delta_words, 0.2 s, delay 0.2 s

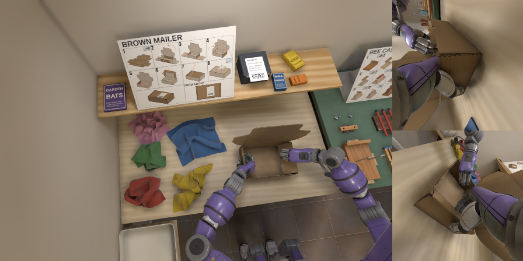R 453 1154 256, -5 94 34, -100 -4 -3, 38, tips 15 21 124, 21 75 125, 4 74 125, -13 71 122. L 224 1188 246, -16 65 74, -99 -7 -15, 5, tips 17 -37 124, 21 -57 125, 4 -58 125, -13 -58 121. Base. Camera 1216, -1 95 32, 100 1 0

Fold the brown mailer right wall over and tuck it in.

R left 1 down 13 away 3 tipaway 2 tipright 10 close 25t500514498i500492499m500497499r500498500 L down 7 tipaway 1 cw 1 close 5t500486495i500507497m500502499r501501500 B500500500
